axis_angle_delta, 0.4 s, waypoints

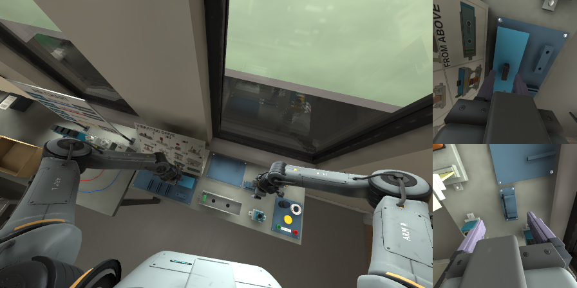R 311 -204 125, 0 0 -100, 99 -15 0, 94. L 305 258 64, 0 0 -100, -99 14 0, 42. Base. Head 8 69. Camera 215 8 966, 36 5 -93, 14 -99 0

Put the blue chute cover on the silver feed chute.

right position: 0.0 0.0 0.0
left position: -0.2 0.0 -2.4; rotation: 0.01 -0.09 -1.00 0.5; gripper: 3.2
base: 0.0 0.0 0.0
